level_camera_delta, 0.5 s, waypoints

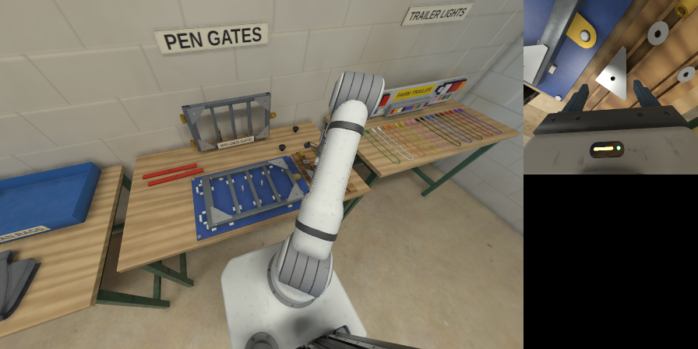R 294 714 603, 0 100 0, 45 0 89, 83. Base. Camera 776, 0 78 63, 100 0 0

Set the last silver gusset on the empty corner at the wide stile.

R499540501500500500500 B500500500
